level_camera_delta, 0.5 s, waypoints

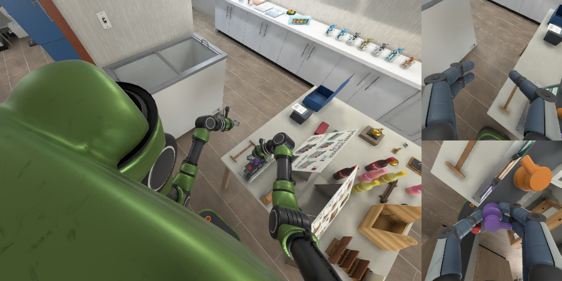R 262 835 357, 1 100 0, 100 -1 -7, 23, tips 0 -21 144, 12 19 146, -12 18 146. L 102 702 559, 26 64 72, 94 0 -34, 61, tips 0 39 145, 12 -38 147, -12 -38 146. Base. Camera 1008, 0 86 51, 100 0 0

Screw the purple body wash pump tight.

R500499499500429501503t500498500i500502500m500502500 L500500500500500500501t500500500i500500500m500500500 B500500500
